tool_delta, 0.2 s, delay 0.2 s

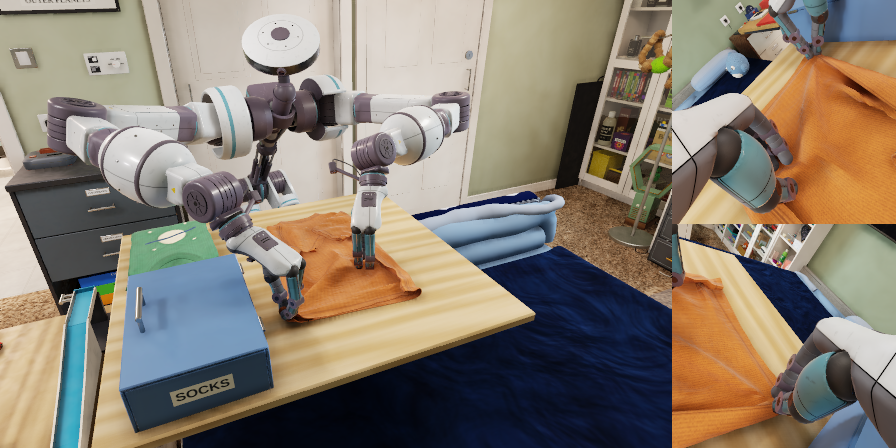R -106 509 639, 9 99 -6, 83 -11 -55, 0, tips 21 48 154, 30 62 155, 6 63 156. L 51 526 836, -1 100 -1, 6 1 100, 19, tips 22 -39 153, 30 -78 154, 6 -79 154. Base. Camera 1407, -1 46 89, 100 2 0

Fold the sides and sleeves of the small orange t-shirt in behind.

R493500500499499501500t500507498i499497499m500496498 L500500505499500500503t500501500i500499500m500500500
